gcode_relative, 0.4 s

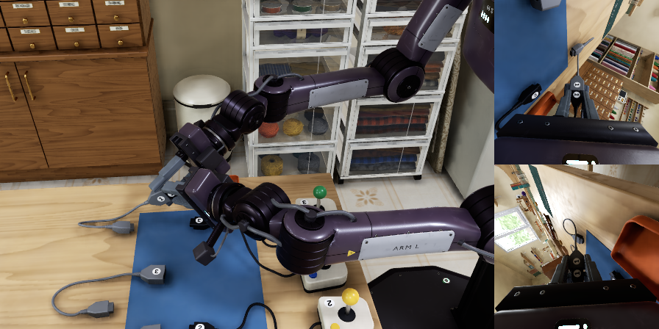R 679 26 61, 72 55 -41, -50 0 -87, 29. L 657 46 74, 66 -65 -37, 49 0 87, 21. Camera 582 693 648, -6 -78 -62, -100 8 0

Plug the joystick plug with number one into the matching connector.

T1 G91 G1 X0.0 Y0.0 Z0.0 A0.0 B0.0 C0.0 S0.0
T2 G91 G1 X0.0 Y0.0 Z0.0 A0.0 B0.0 C0.0 S0.0
